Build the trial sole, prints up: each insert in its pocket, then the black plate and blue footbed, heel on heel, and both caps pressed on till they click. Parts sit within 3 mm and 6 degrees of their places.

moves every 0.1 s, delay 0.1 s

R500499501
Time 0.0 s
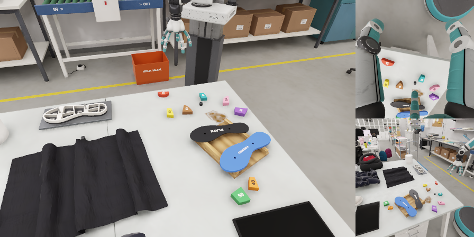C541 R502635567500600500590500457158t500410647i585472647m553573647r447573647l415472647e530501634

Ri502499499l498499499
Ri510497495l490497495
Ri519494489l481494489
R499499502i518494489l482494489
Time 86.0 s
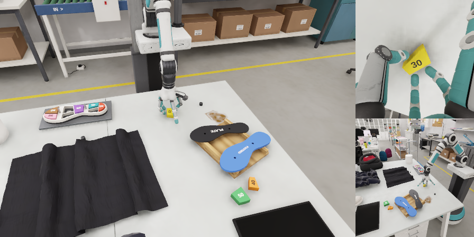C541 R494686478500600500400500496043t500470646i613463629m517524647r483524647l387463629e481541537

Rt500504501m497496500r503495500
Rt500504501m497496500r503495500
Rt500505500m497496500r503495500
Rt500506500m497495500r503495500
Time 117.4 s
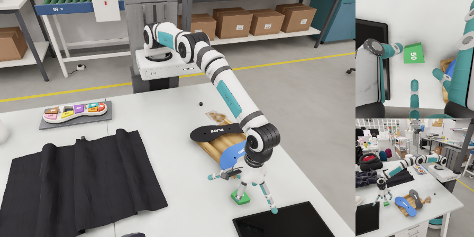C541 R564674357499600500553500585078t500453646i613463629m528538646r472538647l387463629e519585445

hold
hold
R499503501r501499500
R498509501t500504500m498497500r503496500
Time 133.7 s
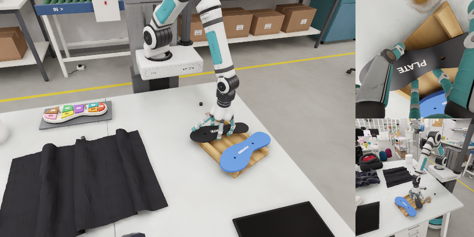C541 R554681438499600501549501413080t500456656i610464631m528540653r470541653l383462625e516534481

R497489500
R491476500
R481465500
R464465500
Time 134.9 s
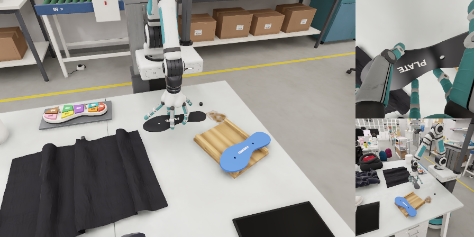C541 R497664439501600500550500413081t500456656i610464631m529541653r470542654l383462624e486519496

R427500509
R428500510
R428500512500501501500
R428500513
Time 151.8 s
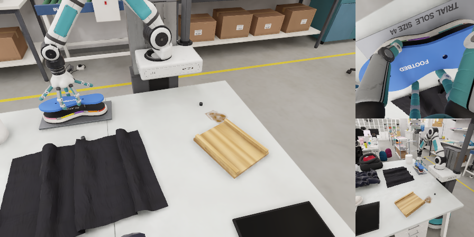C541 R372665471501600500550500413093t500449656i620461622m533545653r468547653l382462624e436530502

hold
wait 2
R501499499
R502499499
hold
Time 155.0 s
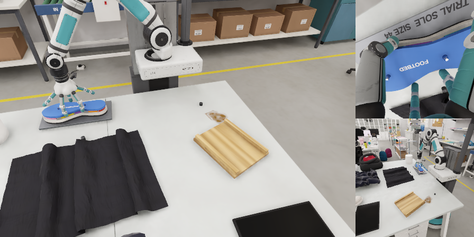C541 R372675471500600500548500412111t500439652i615463627m538553652r462552651l382462624e430534499

Rt500495496i498500501m503504498r497504498
Rt500499496m503504497r497503497
Rm502502498r498502498
Rt500502499m500500498r500500498
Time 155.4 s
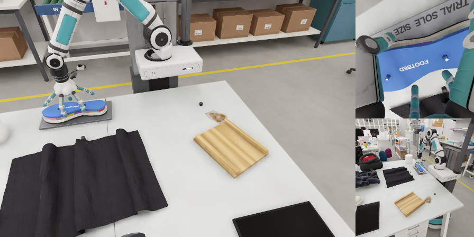C541 R372675471500600500548500412123t500432648i612464629m542557649r459557649l382462624e430534499

Rm499498499r502498499
R501498500i501500500m502503499r498502499l505501505
R501493499500499500500t500504500m501501499r500500499
R503488496500497500500t500507500i501500500m499498499r502498499
R509485487500490500500t500508500m495494499r505494499l502501502
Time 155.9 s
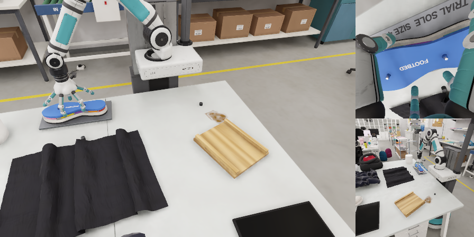C541 R372674471500600500549500413123t500435647i613463629m543559647r458557647l385463627e431533499

R515485475500481500500t500507500m494492500r506492500
R524490460500470500500m493491500r506491500
R530496448500461500500m493490500r507490500
R533500442500456500500t500502500m493490500r507490500
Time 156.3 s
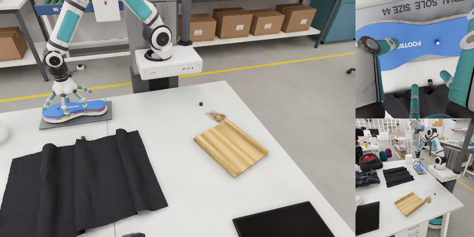C541 R378669461500600500571500430104t500444647i613463629m537551647r464550646l387463629e437531496

R533502443500455500500t500504500m493491500r507490500
R529510451499462500500t500508500m493491500r507490500
R523517463499471500500t500510500m493490500r507490500
R514518478499482499500t500511500m493490500r507490500
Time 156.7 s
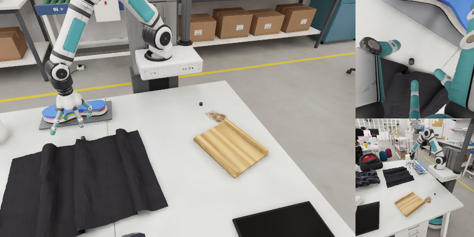C541 R392670436499600501599501486083t500448647i613463629m529540647r472538647l387464629e441533485

R506514489499491500500t500511500m493490500r507491500
R502508498499497500500t500511500m494491500r503496500
Rm497496500r503496500
Rt500505500m498497500
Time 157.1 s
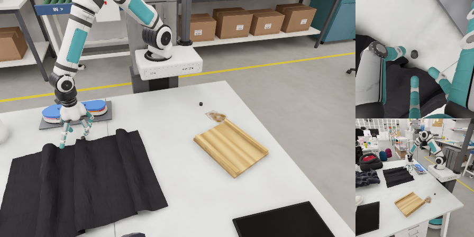C541 R396677430500600500600500505056t500462647i613463629m521529647r480528647l387464629e440537479

Rt500502499m498498499
Rt500508497i496501503m495493497r505494497l503501503
Rt500501500i500500501m500499500r500499500l500499500
Rt500505499i498500502m498497499r503496499l502500502
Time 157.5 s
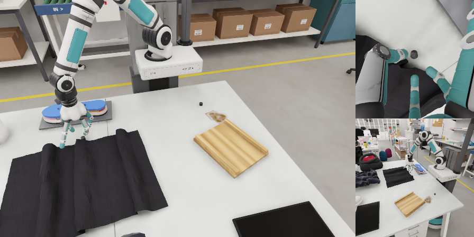C541 R396677430500600500600500504047t500468646i612464630m518525646r482525646l388464630e440537479

Rt500497501i502499498m502503501r498502501l499500499
Rt500499501m501502501r499502501l499500499
R500499501
hold
hold
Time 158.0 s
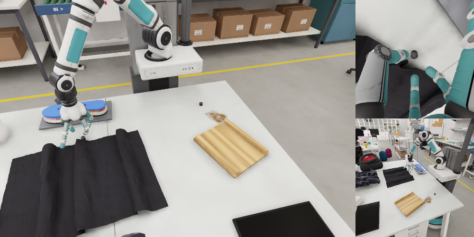C541 R395677430500600500600500504047t500468647i612463629m518525647r482525647l389464631e440537479

R500504501t500503500m498497500r502497500
R500509500t500505500m497496500r503496500
R500514500t500505500m497496500r503496500
R500518500t500505500m497496500r503496500
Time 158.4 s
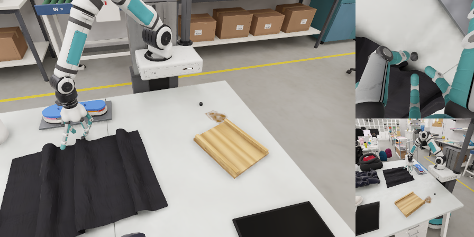C541 R395680430500600500600500504040t500472647i612463629m517523647r484523647l389464631e439538478

R500518500t500505500m497496500r503496500
R500515500t500505500m497496500r503496500
R501510501t500505500m497496500r503496500
R501505501t500505500m497496500r503495500
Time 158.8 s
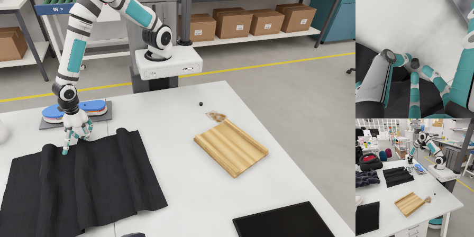C541 R395687429500600500600500504029t500478647i612463629m514519647r487519647l389464631e436543475

Rt500505500m497496500r503495500
Rt500505500m497495500r503495500
Rt500505500m497495500r504495500
Rt500505500m496495500r504495500
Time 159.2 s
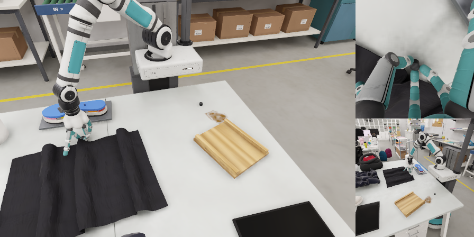C541 R395688429500600500600500504018t500483647i612463629m510514647r490514647l389464631e436544474

R500498501t500502499m498498499r502498499
R501493501t500505497i498501502m497496497r503496497l500500499
R501486501t500506497i497501503m496495497r504495497l501501501
R500473502i496501504l502501502
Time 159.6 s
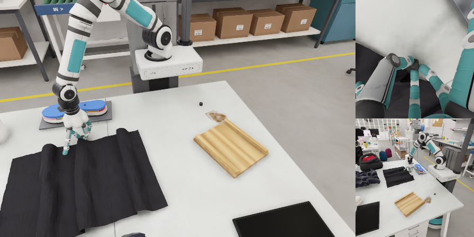C541 R395686429500600500600500504015t500484647i612463630m510513647r491512647l390464632e436543475

R498462503i496502504
R490459510i494502505
R481463520
R468475531
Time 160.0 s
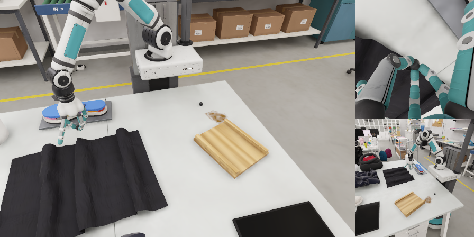C541 R392671432499600500600501504015t500484647i607465635m510513648r491512648l392465633e441535482

R458486541l501500501
R451494547
R449498549
R453500546
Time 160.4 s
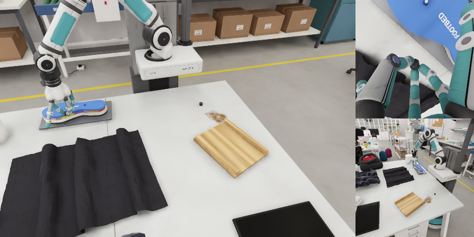C541 R373666450500600499600500504015t500484648i605466636m510513648r491512648l392465634e436533491

R460500539
R472499527
R485499516
R494499507
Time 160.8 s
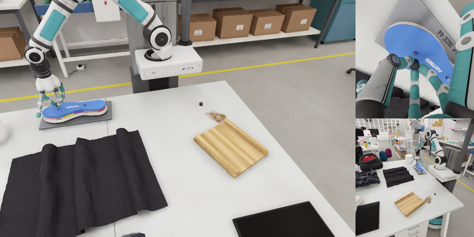C541 R358666465500600499600500504015t500484648i605466636m510513648r491512648l392465634e428536498

hold
hold
hold
hold
hold
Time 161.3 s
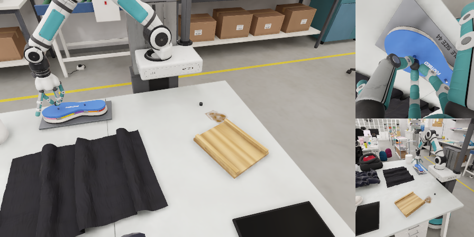C541 R356666466500600500600500504015t500484648i605466636m510513648r491512648l392465634e427537498

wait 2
R501501499
R502503499
R502505499
R501505500
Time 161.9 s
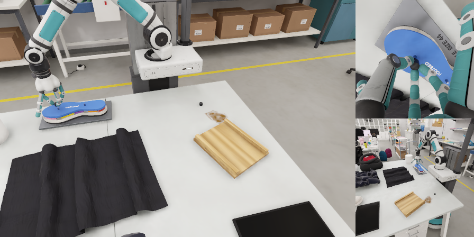C541 R357667466500600500600500504015t500484648i605466636m510513648r491512648l392465634e427537498

R501505500
R501504501
R501504501
R501505500
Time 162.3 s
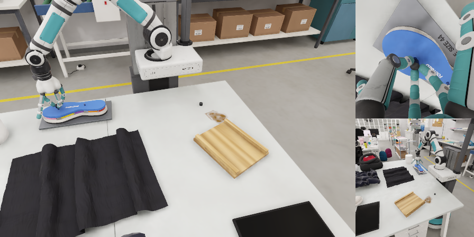C541 R357669466500600500600500504015t500484648i605466636m510513648r491512648l392465634e425538498

R501505500
R501504500
R501504500
R501503500
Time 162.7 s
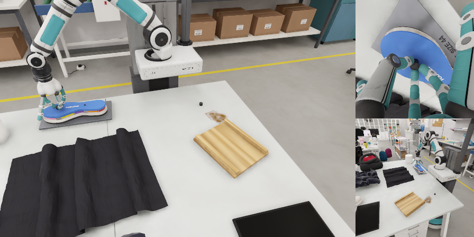C541 R357672466500600500600500504015t500484648i605466636m510513648r491512648l392465634e424539497

hold
hold
Rt500508496m495494496r504494496
R501500500t500516491i498501501m491489492r508489492
R501502500t500524485i496502503m487482487r513482487l502501502
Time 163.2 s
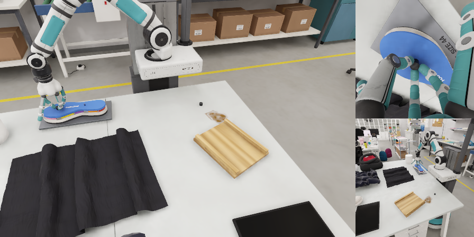C541 R357672466500600500600500504014t500484647i604466636m509512648r491512648l392465634e424540497

R501504500t500528481i494502504m485480484r515480484l504501503
R501506500t500527482i494502504l506502504
R501508500i493502504l505502504
R502509500i493502504l506502504
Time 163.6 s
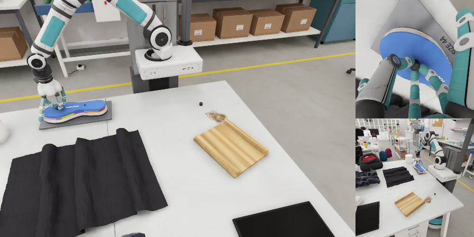C541 R356673466500600500600500504012t500486647i598468640m509512647r492512647l397467638e424540497

R502509501i493502504l506502504
R502506501i494502503l503501502
R502502500l503501502
R501500500l503501502
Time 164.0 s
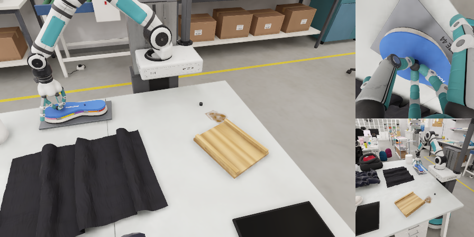C541 R357673466499600500600501504012t500486647i591471644m509512647r492511647l402468641e424540497

R501499500
hold
hold
Rt500520487m488484489r511484489
R501499500500501500500t500507497m496494497r504494497
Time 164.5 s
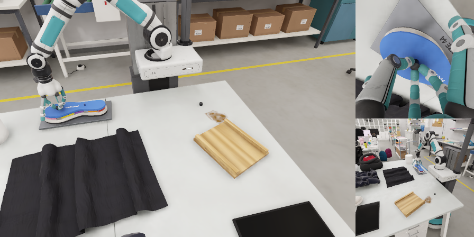C541 R356673466500600500600500504013t500486647i590471645m509512647r492511647l405469643e424540497

Rt500499500m501500500r500501500
hold
Rt500500499m500501499r500501499
Rt500500499m500501499r499500499
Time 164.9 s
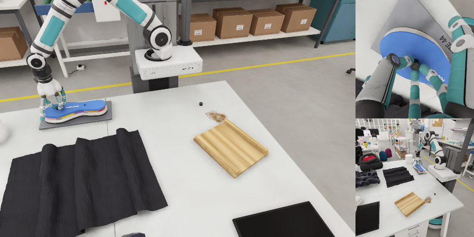C541 R357673466500600500600500503017t500483648i590471645m510513648r491513648l405469643e424540497

R502497501t500498499m501502499r498502499
R502493501t500496500m502504500r497503500
R501491501t500496500m502503500r498503500
R500491501500499500500t500498500i507498497m501502500l495498497
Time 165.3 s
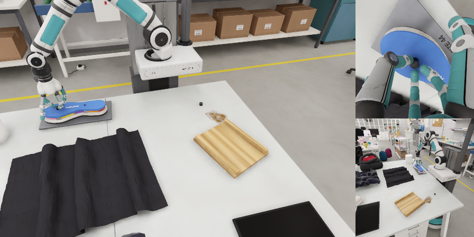C541 R357671466500600500600500503022t500481647i590471645m512516647r489515647l405469643e425539497

R500494500i513496493l490497493
Rt500501500i513496492m499499500l488496491
Ri515495489
Ri512496491l493498494
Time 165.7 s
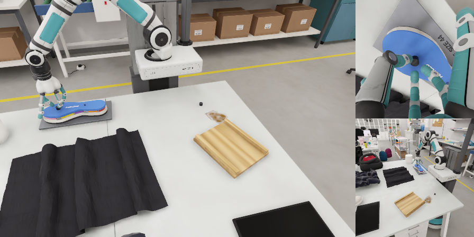C541 R357669466500600500600500504024t500480647i601467638m512516647r488516647l397467638e425538498

Rt500502500i510497492m499498500r501498500l491497492
Rt500506500m497496500r503495500
Ri502499498m497496500
Rt500506500m496495500r504495500l495498495
